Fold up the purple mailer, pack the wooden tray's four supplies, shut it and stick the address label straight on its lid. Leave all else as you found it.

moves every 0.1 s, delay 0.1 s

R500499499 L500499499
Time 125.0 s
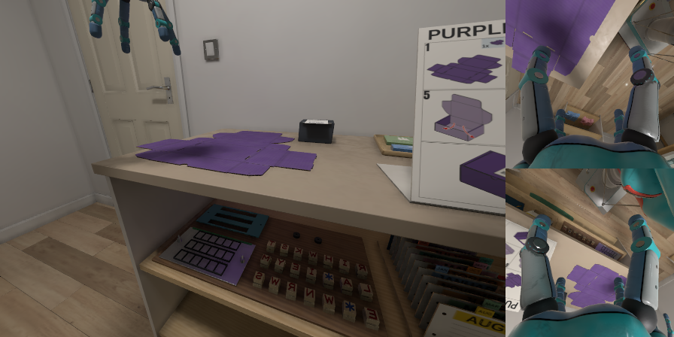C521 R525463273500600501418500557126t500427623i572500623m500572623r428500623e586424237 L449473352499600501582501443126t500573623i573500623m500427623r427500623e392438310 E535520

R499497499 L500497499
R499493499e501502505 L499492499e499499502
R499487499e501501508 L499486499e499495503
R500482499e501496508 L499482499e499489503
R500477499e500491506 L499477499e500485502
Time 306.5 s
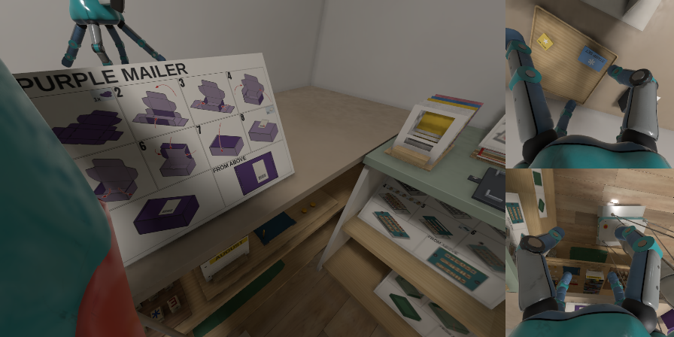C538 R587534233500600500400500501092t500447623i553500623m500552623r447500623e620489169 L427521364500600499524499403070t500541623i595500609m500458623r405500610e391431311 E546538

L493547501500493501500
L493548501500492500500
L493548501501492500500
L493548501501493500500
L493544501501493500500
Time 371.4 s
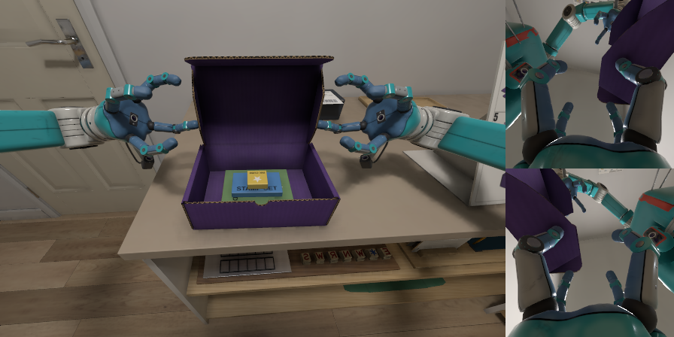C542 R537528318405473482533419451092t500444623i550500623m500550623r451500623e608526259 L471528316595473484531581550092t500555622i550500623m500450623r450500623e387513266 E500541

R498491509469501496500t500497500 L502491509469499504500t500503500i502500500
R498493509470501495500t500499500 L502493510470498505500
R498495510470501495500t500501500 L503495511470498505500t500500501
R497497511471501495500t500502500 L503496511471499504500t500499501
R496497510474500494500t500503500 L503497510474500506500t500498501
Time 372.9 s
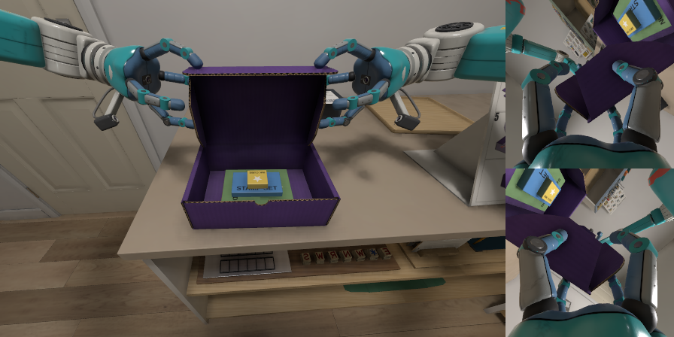C542 R529526322406523474476403500076t500454623i541500623m500543623r455500623e616502275 L479526321594524476475597499078t500548623i542500623m500457623r457500623e387484281 E500541

R500504491508500500500t500517497i482500496m500479495r523500495 L500504491508500499500t500486498
Rt500510498i494500499m500489498r515500497 Lt500487498i490500498m500513497r514500497
R501499499t500504500i502500501m500495499r510500498 Lt500494500i499500501m500507499r509500499
Rt500498501i507500502m500498500r506500499 L500499499500500500500t500498500i504500502m500503500r505500500
Rt500496501i509500502m500500501r504500499 Lt500502501i507500503m500501500r503500500
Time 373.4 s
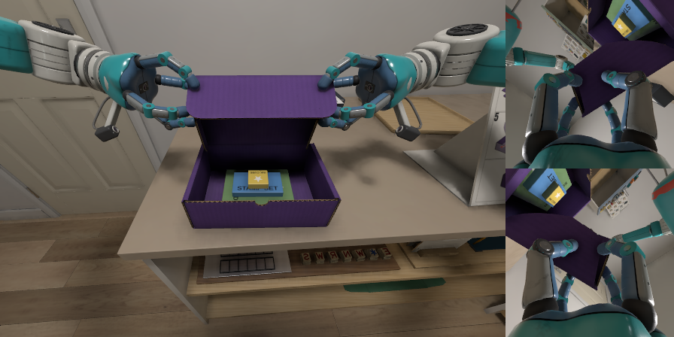C542 R529528319406526476476404490049t500469621i524500620m500532622r464500623e619503271 L479527318594526479476597509050t500531622i524500620m500468622r466500622e384485279 E500541

Rt500495502i510500503m500502501r502500500 Lt500503501i508500502m500499500r501500500
R500501497502500500500t500495501m500502500r502500500 L500501497502500500500t500504501i506500501
R500505492508500500500t500494501i507500501m500504500r499500500 L500506491508500500500t500506501i508500501m500496500r498500500
R500508487513500500500t500493500i509500500m500508500r496500500 L500509486513501500500t500509501i510500501m500493501r494500500
R500509485515500501500t500493500i509500500m500508500r494500500 L500510485515501500500t500509500i511500500m500492500r492500500
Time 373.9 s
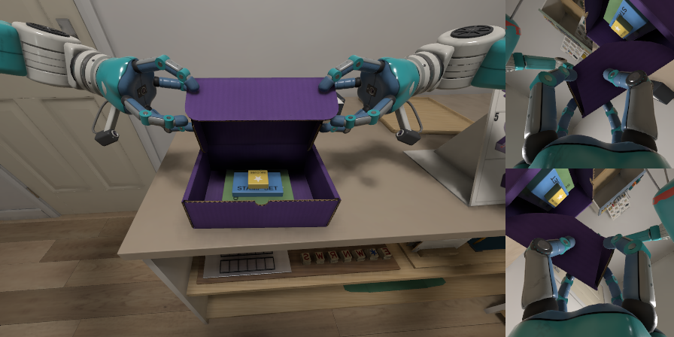C542 R530529317406528478475405483061t500463623i536500623m500537623r462500623e620503270 L478529316594528481475595517059t500536623i534500623m500463623r463500623e382485277 E500541

R499509486515500501500t500494500m500507500r495500500 L501510486515500500500t500508500i508500500m500493500r493500500
R499509487515500500500t500495500m500505500r496500500 L501510486515500500500t500506500m500495500r495500500
R500509487516500500500t500496501 L501510487515500500500r497500500
R500510487515500500500m500501500 L501510487515501500500
R499509489513499500500t500499501m500499500 L501509489513501501500i499500500r499500500
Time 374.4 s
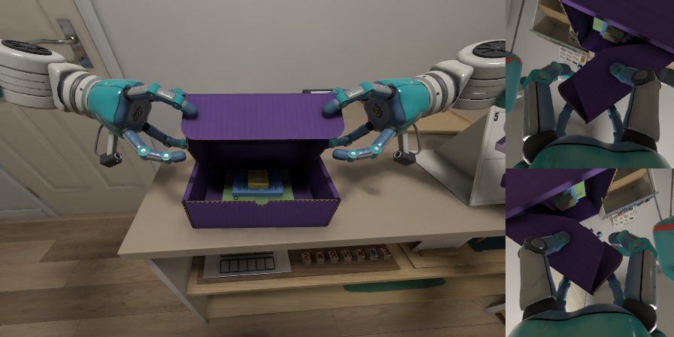C542 R530535311406532487476413457078t500454623i543500623m500546623r454500623e625507262 L479535309594532490475587543079t500546623i543500623m500453623r454500623e378488272 E500541

R499504494t500503500i495500500m500495500r504500500 Lt500494499i491500499m500509499r509500499
R499500498502500500500t500510499i486500499m500486499r514500499 Lt500486498i482500496m500519497r519500497
Rt500517497i478500495m500477496r523500496 Lt500481497i476500494m500526495r527500495
Rt500516497r522500496 L500500499t500489498i487500497m500517497r519500497
Rt500512498i489500498m500487497r517500497 Lt500499500i501500501m500504500r508500499
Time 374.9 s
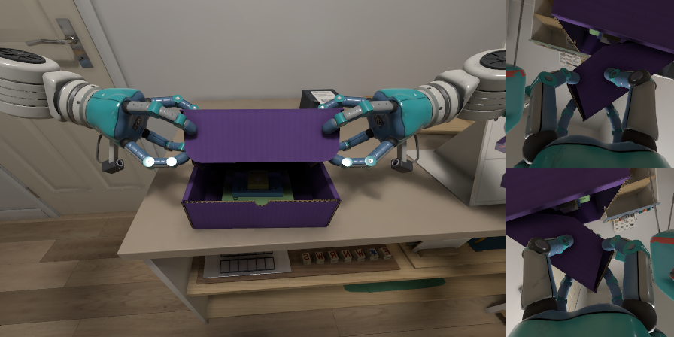C542 R530537309406533490476417449056t500464622i528500620m500533622r462500622e627508259 L479537307594533492475583550053t500533621i525500619m500467622r463500622e376490270 E500541

Rt500505500i499500501m500494499r511500498 Lt500505502i510500504m500497501r502500500
Rt500501501i502500502m500496500r509500499 Lt500506502i511500503m500496501r501500500
Rt500498501i505500502m500498500r506500499 Lt500507501i509500502m500494501r499500500
Rt500497501i506500502m500499500r505500500 L500499499t500506501i507500501m500494501r498500500
Rt500497501i506500502m500501500r503500500 Lt500497500i498500500m500502500r506500500
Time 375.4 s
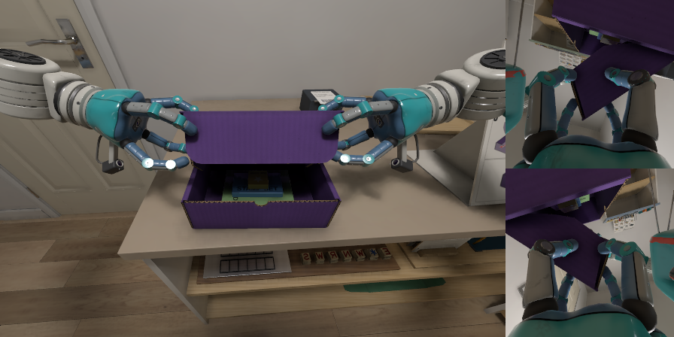C542 R530537309406533490476417449051t500469622i526500621m500533622r463500623e627508259 L479537307594533492475583550062t500538622i534500622m500463623r461500623e376490270 E500541

Rt500496501i505500501r503500500 Li497500500r506500500
Lt500495500m500504500
Ri503500500m500500501r503500499 Lt500497500i499500500m500501500r504500500
Rr502500499
Rt500498500i502500500 Lt500499500i501500500r503500500
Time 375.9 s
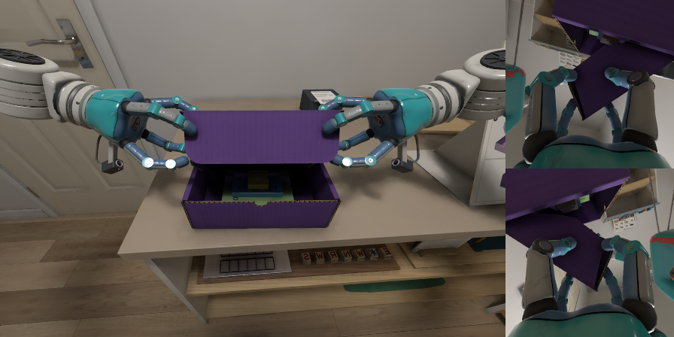C542 R530537309406533490476417449057t500466623i532500622m500536623r462500623e627508259 L478537307594533492475583550061t500537623i533500623m500463623r461500623e376490270 E500541

Rm500500499r502500500 Le499509495
Lm500501500e499518491
Rr502500500 L502500499500500499500e500521490
Rm500499500 Le501521490
Lm500501500e502519491
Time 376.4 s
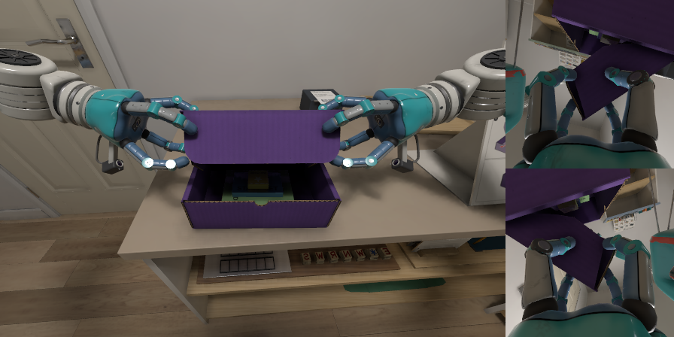C542 R530537309406533490476417449060t500464622i533500622m500537623r461500623e627508259 L478537308594533493475583550062t500537623i533500623m500462623r461500623e376495267 E500541

Ri501500501
hold
hold
R502499499500498493500t500498501i501500500m500499500r501500500 L500498498499503507500i501500501m500501500r502500500
R504498499499495486500t500495501i505500500m500504500r497500500 L499498499499505515500t500504500i506500501m500497500r498500500
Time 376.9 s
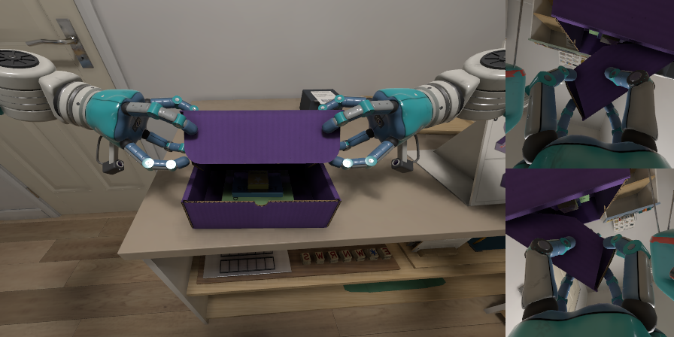C542 R530537309408537489473418449060t500464623i534500623m500538623r461500623e627506261 L478537307593536491473582550062t500537623i534500623m500462623r460500623e376498266 E500541

R505497500499495483500t500490500i511500500m500509500r493500500e500476518 L498497500499506518500t500509500i512500501m500492500r493500500
R505498499499495482500t500489500i514500500m500510500r491500500 L498498500498505518500t500511500i514500500m500490500r491500500
R505498498499495482500t500490500m500509500 L498498500498505518500i512500500m500491500r492500500
R505497499499495482500t500495500m500505500 L497497500499505518500i506500499m500494499
R504497499500495483500m500502500 L498496500500505518500r498500499
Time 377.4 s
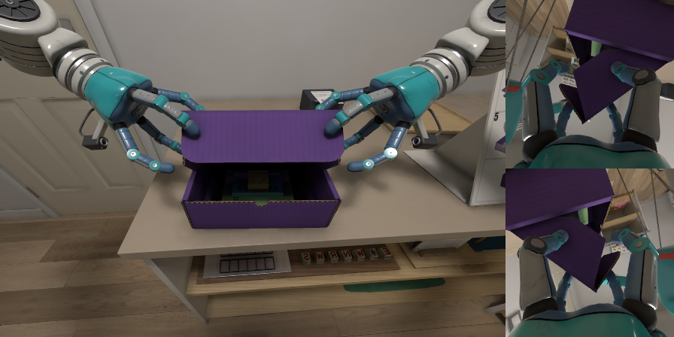C542 R533537308424562481455428447084t500451623i548500623m500548623r452500623e627496268 L477537307577561482454572552084t500548623i548500624m500451623r451500624e379484275 E500541

R503497498502495483500i501500500 L498496499502505518500t500501500
R502497498503495483500t500501500 L499496499503505517500r501500500
R501497498504495482500m500499500 L499496499504504517500m500501500
R500497498505495482500r503500500 L499495499504504518500
R500497498505496483500m500498500 L499496498505504517500m500502501
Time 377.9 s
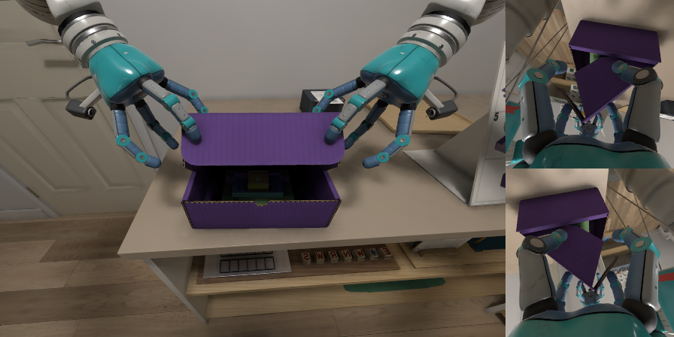C542 R535537308449584480439448440085t500451623i549500623m500550623r449500623e622484277 L475537307552583480439552559088t500549623i549500623m500448622r450500623e387469283 E500541

R500499498507497486500 L500499498508503515500m500503501
R500503497511498489500r503500500 L500502498511502512500m500504501e511488506
R501507496514499492500r503500500 L499505497514501508500
R500509496517500495500m500498500r503500500 L499509496517501505500m500505500
R500509496518500496500 L500510496518501504500
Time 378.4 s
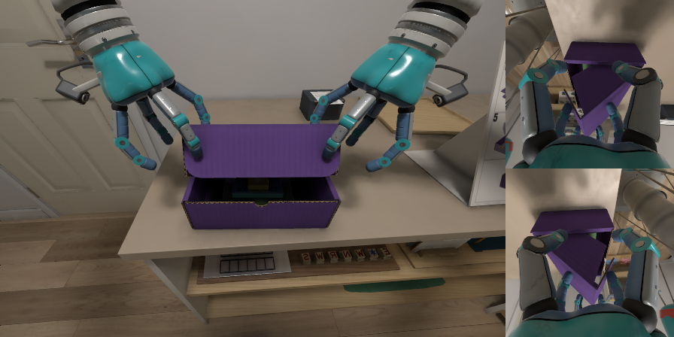C542 R536539307468595496433475430085t500451623i549500623m500550623r450500623e618478281 L475539306532595496432525569087t500549623i549500623m500448623r451500623e393461287 E500541

R500510495518500496500m500498500 L500511496518500504500m500505500
R500512495518500498500r503500501 L500512496518500503500m500505500e505505503
R499514494518500499500 L500514495518500502500e503512503
R500515492518500499500m500501500 L500515493519500501500m500505501
R500513491517500500500 L500514492518500501500
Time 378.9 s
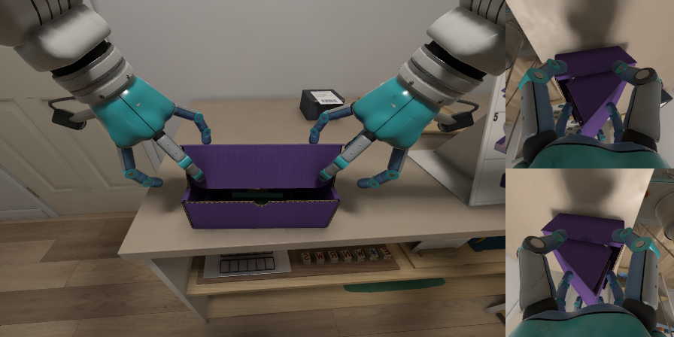C542 R536547305472591531432505427083t500451623i549500623m500548623r451500623e621484278 L474546304527591531432496573085t500549623i549500623m500451623r451500623e395465288 E500541

R499507494511500500500 L500507495512500500500e496525498
hold
L500499500
Lm500503500
hold
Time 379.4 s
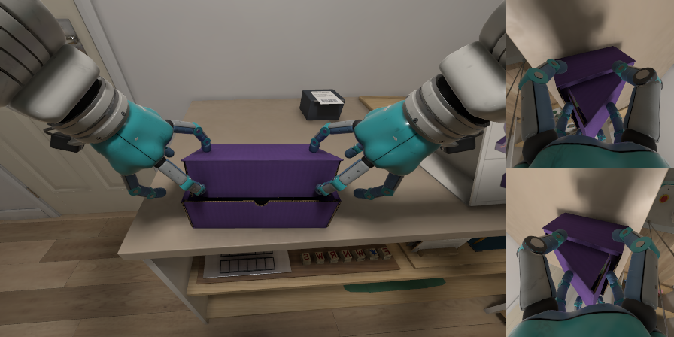C542 R536548304472587540432512427084t500451623i549500623m500549623r451500624e621488277 L475548303528587540431489572084t500549623i549500623m500452624r450500623e394471288 E500541

R500501498501499500500r502500499 L500501498
R500503494503500500500 L500504494503500500500
R500504491501500500500e500503499 L500504491501500501500m500502500e497516497
R500502491492500500500 L500501492493500500500e497507497
R500499494485500499500 L500498494485500500500e497493499
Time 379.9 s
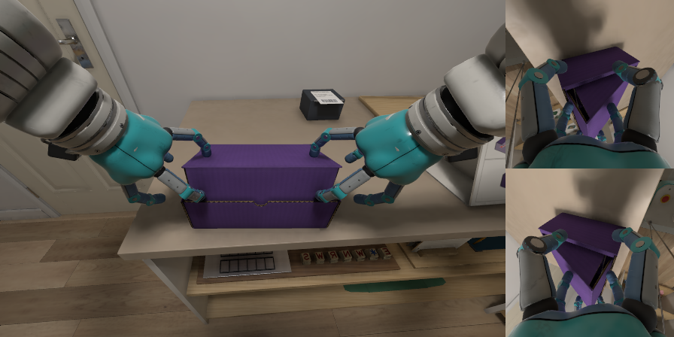C542 R536550302472587540432512427084t500451623i549500623m500549623r451500623e622489276 L475550301527588540431488572083t500549623i549500623m500453624r449500623e394475287 E500541

R500497496482500500500 L500497496482500500500m500499499r503500499e500486501
R500497496481499500500 L501497496481500499500e501483502
R500499496481499500500r503500501 L500499496481500499500m500497500r504500500
R500501497482500500500 L500501497482500500500m500498500
R500503497482500500500 L500502497482499500500
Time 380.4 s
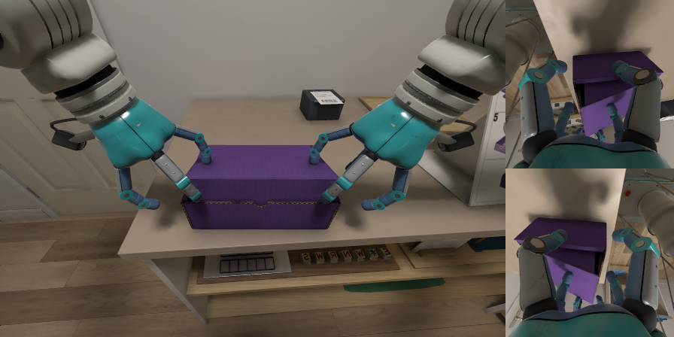C542 R536550299472596506433485428084t500451623i549500623m500549623r451500623e619482280 L475550298528596506432515572084t500549623i549500623m500452623r450500623e394468288 E500541

R500504498484500500500 L501504497484499500500
R500507497490500499500r503500500 L500507497490500500500
R500510497495500499500 L500510497495500500500
R500510497498500500500r503500500 L500510497498500500500
R500508498 L500507498
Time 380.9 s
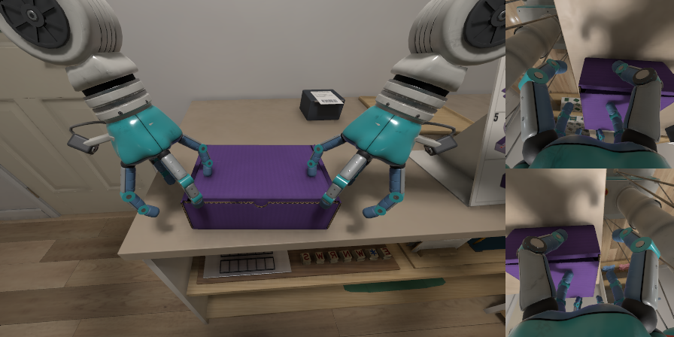C542 R536554298472596490432473431084t500451623i549500623m500549623r451500623e617484281 L475554297528596491431527568085t500549623i549500623m500451623r452500623e395471288 E500541

hold
L500500499
Rr502500500
Rr501500500 Lr500500501
R500496499 L500496499
R500485498 L500485500e499490500
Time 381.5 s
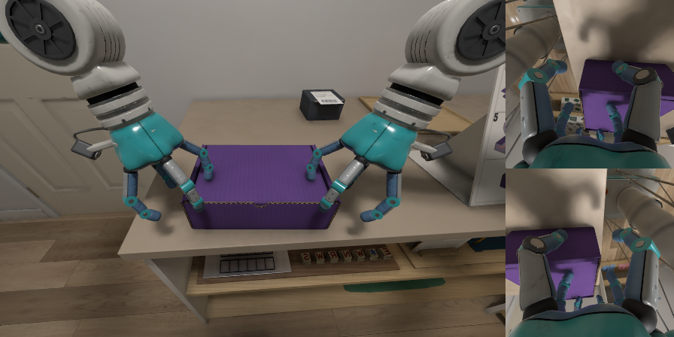C542 R536555298472595490433473431084t500451623i549500623m500549623r452500623e617485281 L475555296528596490431527568085t500549623i549500623m500451623r452500623e396472288 E500541

R500475498500501500500r500500501 L500475500500501500500e499481500
R500471498r499500500 L500471499r499500499e497480499
R502475503499505502500t500506500i494500500m500493500r507500500 L496472504500501502500t500494500i493500500m500507500r506500499
R508484515497514507500t500512500i488500500m500488500r512500500 L487474519502501507500t500488500i488500500m500512500r511500499
R514492525495521512500t500512500i488500500m500488500r512500500 L479476530504501511500t500488500i488500500m500512500r512500500
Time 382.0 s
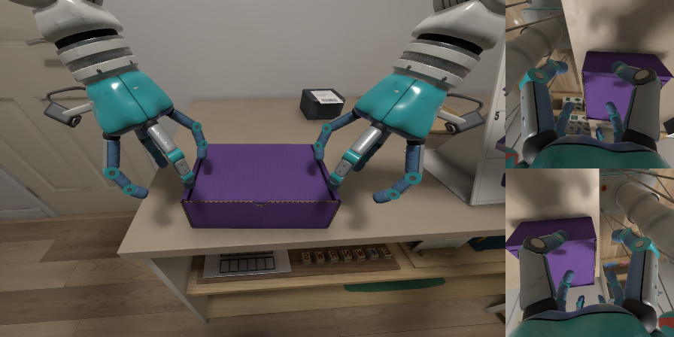C542 R537543300467594491427469439074t500457623i544500623m500544623r457500623e621479279 L472541300523597491431523569074t500544623i544500623m500456623r456500623e395461288 E500541

R517496528494524514500t500512500i488500500m500488500r512500500 L476478533505501512500r508500500
R516496528494525514500t500512500i488500500m500488500r512500500 L475478534505501512500t500493498i488500498m500512498r512500498
R515496528495525514500t500512500i488500500m500488500r513500500 L475478533504500512500t500498500i499500500m500501500r501500500
R515496528495525514500t500511500i487500500m500488500r511500500 L480481528504500511500t500493498i491500498m500509498r509500498
R516496528494525514500t500505500i494500500m500495500r506500500 L489489515t500482494i476500491m500524491r524500491
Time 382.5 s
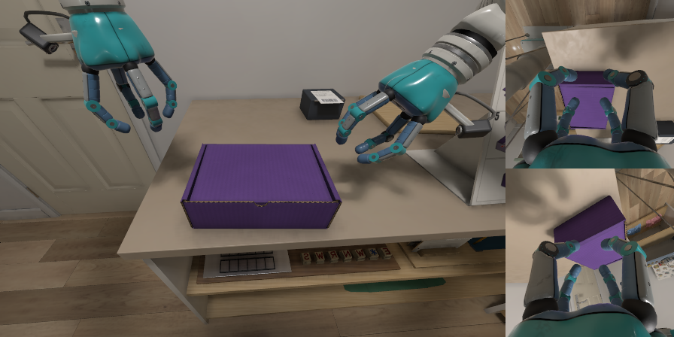C542 R544541314444583501420446475041t500474623i529500624m500529623r473500624e629481271 L460531317504600498429504571054t500534622i533500622m500467622r467500622e396454287 E500541

R516496527494525514500t500504500i494500500m500495500r504500500 L497496503t500498500i497500500m500504500r503500500
R515496527495525514500t500505498i493500497m500494498r507500497 Lt500505503i507500503m500493503r493500503
R515496527495525513500t500501500i498500500m500498500r502500500 Lt500510504m500486505r486500505
R515496527495525514500m500499500
R514495527495525514500r498500501
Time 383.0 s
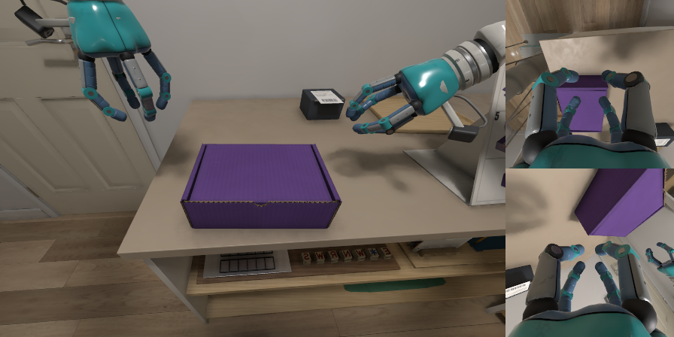C542 R551539330430568523435426517028t500480623i520500623m500521623r480500623e634485264 L458530319501600500430500571050t500532623i531500623m500469623r469500623e396452288 E500541

R515496527494525514500
R514495527494525514500
R514496527495525514500
R513496527495525514500
R513495526495525514500e497485510
